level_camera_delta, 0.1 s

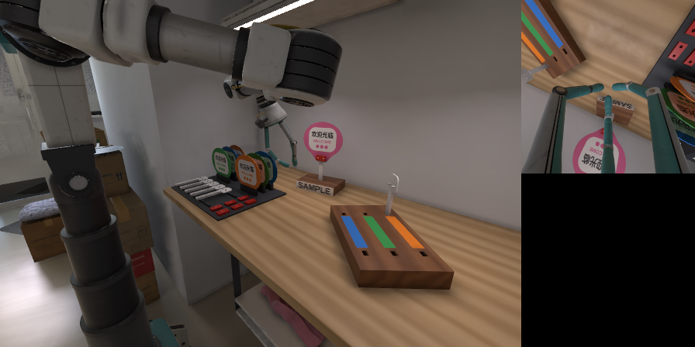R 96 219 781, 36 93 3, -44 15 89, 19, tips 0 -16 199, 14 8 199, -14 8 199. Base. Camera 1209, -1 31 95, 100 4 0

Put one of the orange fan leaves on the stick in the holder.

R434481551517512535501i500500500m499500501 B500500500
